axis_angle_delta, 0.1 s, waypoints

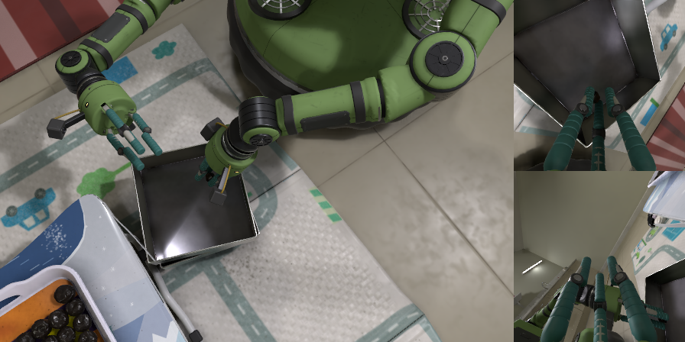R 519 -320 339, 63 75 21, 71 -45 -55, 29. L 489 -241 158, 21 -42 -88, 34 -81 47, 20. Camera 720 -103 1009, -29 -5 -96, -18 98 1

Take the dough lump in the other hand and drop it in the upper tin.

right position: 0.0 0.0 0.0; rotation: -0.96 -0.03 -0.26 0.5
left position: -0.1 0.0 -4.8; rotation: -0.96 -0.24 0.13 1.1; gripper: 2.0
